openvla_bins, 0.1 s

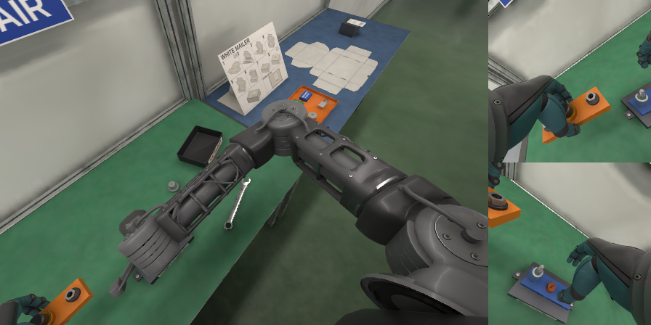R -254 198 541, -2 54 84, -78 -53 32, 64, tips 15 7 124, 23 86 126, 6 87 125, -10 41 66. L -389 310 405, -1 54 84, 79 52 -32, 44, tips 14 -15 124, 23 -74 125, 6 -74 125, -10 -43 56. Base. Camera 702, 0 -55 -83

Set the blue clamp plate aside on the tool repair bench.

128 130 132 128 128 128 165 128 130 128 128 127 128 128 127 128 128 128 128 128 128 128 128 128 128 78 128 128 128 128 128 128 128 128 128 128 128 128 128 128 128
